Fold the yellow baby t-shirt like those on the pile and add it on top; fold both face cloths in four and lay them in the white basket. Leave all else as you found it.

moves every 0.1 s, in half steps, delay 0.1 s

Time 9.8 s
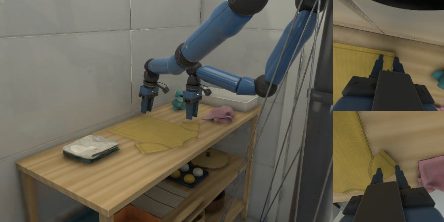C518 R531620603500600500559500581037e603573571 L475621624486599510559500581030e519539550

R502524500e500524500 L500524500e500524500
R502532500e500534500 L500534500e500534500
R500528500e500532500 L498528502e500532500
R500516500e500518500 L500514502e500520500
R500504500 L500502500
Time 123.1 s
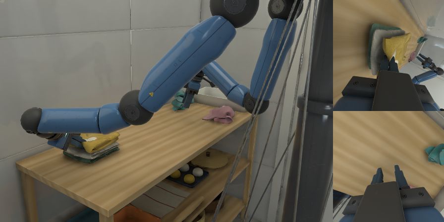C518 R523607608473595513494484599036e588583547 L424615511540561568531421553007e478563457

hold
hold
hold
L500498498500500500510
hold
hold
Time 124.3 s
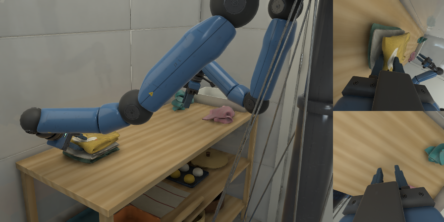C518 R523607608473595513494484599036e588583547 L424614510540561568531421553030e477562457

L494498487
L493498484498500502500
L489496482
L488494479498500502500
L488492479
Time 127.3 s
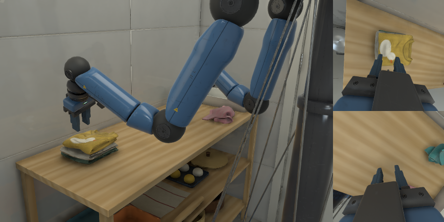C518 R523607608473595513494484599036e588583547 L426596505489592539556473578035e500576459

L494516513484498499500
L494518513484498499500
L494518513484498499500
L494518511484498499500
L494520509482496499495
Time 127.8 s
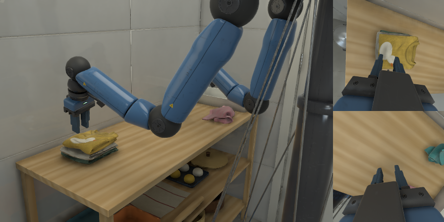C518 R523607608473595513494484599036e588583547 L424600509490596525555484582032e497574464

L494520509480496498492
L497522507480496498500
L497524506480498498500
L500526502488498500500
L500528500
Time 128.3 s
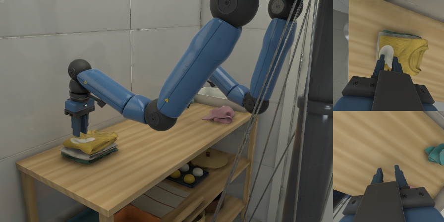C518 R523607608473595513494484599036e588583547 L423606511492599507552498585024e495571470

L500532498
L500534498
L502532500
L502526500
L500516500
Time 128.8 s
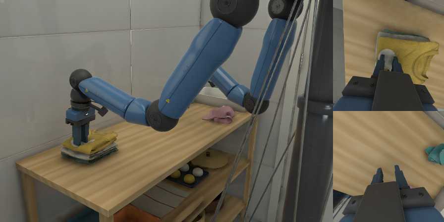C518 R523607608473595513494484599036e588583547 L423615511492600505551500586024e496572469

L500508500
hold
L500502500
L498486500
L498468500
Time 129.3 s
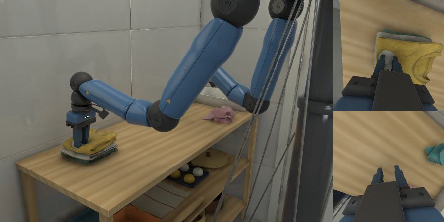C518 R523607608473595513494484599036e588583547 L423616511491599506551500586024e496572469

L500454500
L502452500500500500503
L506458501503502505500
L510466502504504509505
L519474506506504509500
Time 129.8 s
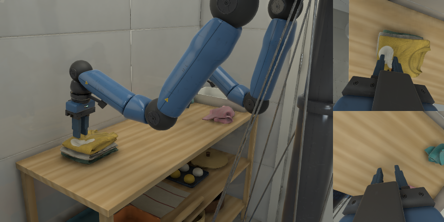C518 R523607608473595513494484599036e588583547 L423606511490599507552500585024e495572470

L529476509508504510507
L535478511506504509500
L539480511506504509500
L542482514506504509500
L544484514504504509503
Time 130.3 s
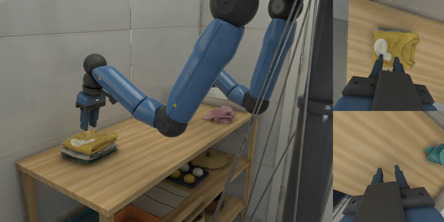C518 R523607608473595513494484599036e588583547 L431599513481597513555499583031e503576467

L542488514505504507500
L544488514505504507500
L544490514505504507500
L541492512505502507500
L525494507
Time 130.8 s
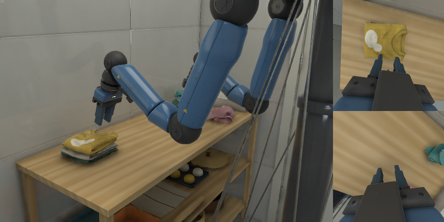C518 R523607608473595513494484599036e588583547 L443596517474595519558500581034e513580464

hold
hold
hold
hold
hold
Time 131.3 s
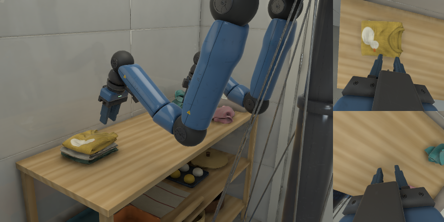C518 R523607608473595513494484599036e588583547 L446595518472594520558500581034e516581463

B500493500
B500482500
B500469500
L506498509 B500458500
B499450499
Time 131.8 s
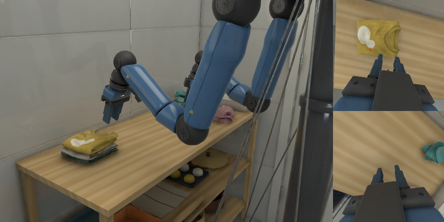C518 R526606613474595514494484599036e592583552 L449596523473594520558499581034e520581469

B499447499
B500449500
B500454500
B500461500
B500471500
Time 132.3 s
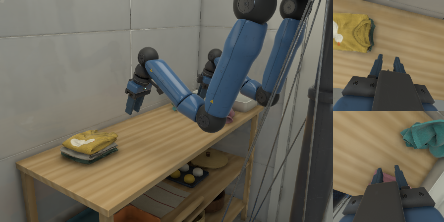C518 R544607637473595513494485599036e608583575 L467595547472594520559500581034e536581491

B500483500
hold
hold
hold
hold
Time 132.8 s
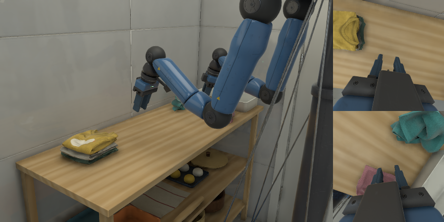C518 R549607643473595513494485599036e613583581 L472595554472594520559500581034e541581498

hold
hold
R512494510502496500500 L514500513498506502500 B500500500
R521488518504490501500 L523504519498512502500
R527486521504488501500 L525506521498514502500
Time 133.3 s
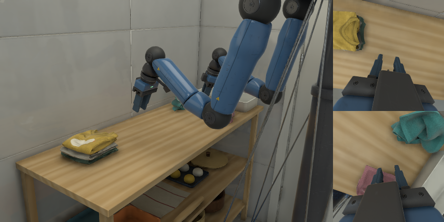C518 R549606644473595514493484598036e613583581 L473595554472594520560501580034e541581498

R526486523506488501500 L526506523496516501500
R529486528506488501500 L530506526496516501500
R531486528506486501500 L531506528496516501500
R531484528506484501500 L531506528498516502500
R531482528506484501500 L532506526497518504500
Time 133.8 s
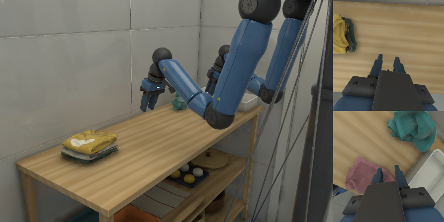C518 R557602651470594515481479596036e615583583 L480597561474594520571504570034e544581499

R533482531508484499500 L531506528495518503500
R535482531508482499500 L533506531496518501500
R535484531508480501500 L537506533496520501500
R533486529508480501500 L538508534495522503500
R532488526508480501500 L540508536495522503500
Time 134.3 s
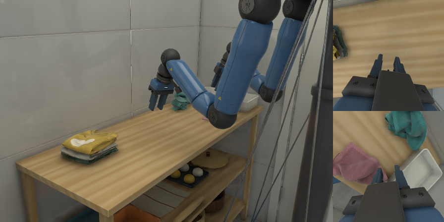C518 R566598659467593516466472590036e616583587 L489599569476595521582509557034e546581501

R528490524510478502500 L540510536495524503500
R525494521510478502500 L542510536493524503500
R521498518508480499500 L544510537493526503500
R519498516506480499500 L546510539493526503500
R518500513504480499500 L545512541493526503503
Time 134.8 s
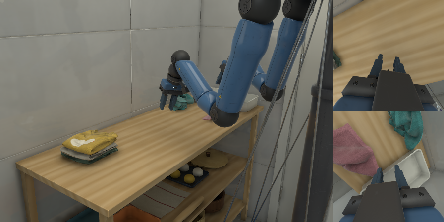C518 R573596665462591516449465578036e617582590 L501602579477595521592514536034e549581504

R516500511503482496500 L545512541493528503500
R514500511505484497500 L547512541495530503500
R513498508504484499500 L549512542496528501500
R511498506502486498500 L549512542494526499500
R509500506502486498500 L550512546493526497500
